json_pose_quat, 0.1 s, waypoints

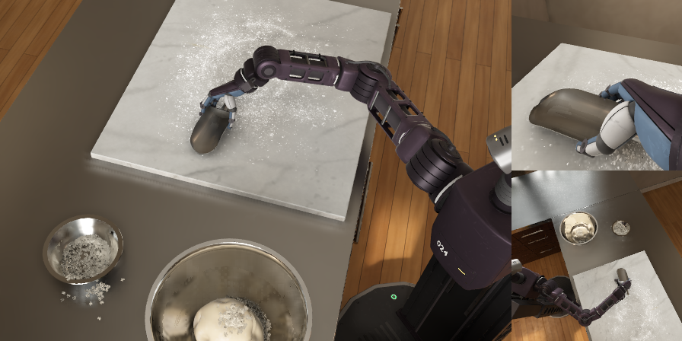R 359 -609 45, 39 36 -85, 57 -82 -8, 59, tips 12 3 104, 17 77 105, 3 72 105, -11 69 102, -23 72 92. Camera 816 290 1229, -32 -49 -81, -86 50 4
{"arm": {"position": [0.359, -0.609, 0.045], "rotation": [0.119, -0.921, -0.277, -0.245], "gripper": 0.059, "thumb": [0.012, 0.003, 0.104], "index": [0.017, 0.077, 0.105], "middle": [0.003, 0.072, 0.105], "ring": [-0.011, 0.069, 0.102], "little": [-0.023, 0.072, 0.092]}}

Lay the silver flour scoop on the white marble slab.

{"arm": {"position": [0.359, -0.609, 0.042], "rotation": [0.119, -0.921, -0.278, -0.245], "gripper": 0.044, "thumb": [0.014, 0.044, 0.095], "index": [0.017, 0.046, 0.101], "middle": [0.003, 0.060, 0.102], "ring": [-0.010, 0.065, 0.102]}}
